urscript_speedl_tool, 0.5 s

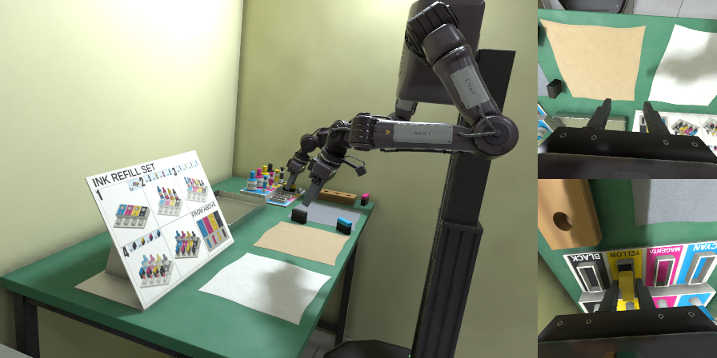R 129 455 1698, -28 95 12, -38 0 -93, 28. L 147 328 1102, -31 94 14, -40 0 -92, 55. Base. Camera 499, 2 25 97, 100 -9 0

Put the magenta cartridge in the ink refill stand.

speedl(in_tool([-0.005, 0.000, -0.078, 0.00, 0.00, 0.00]), a=5) # right
rq_move(190) # right
speedl(in_tool([0.000, 0.000, 0.000, 0.00, 0.00, 0.00]), a=5) # left
rq_move(129) # left
set_base([0.000, 0.000, 0.000])
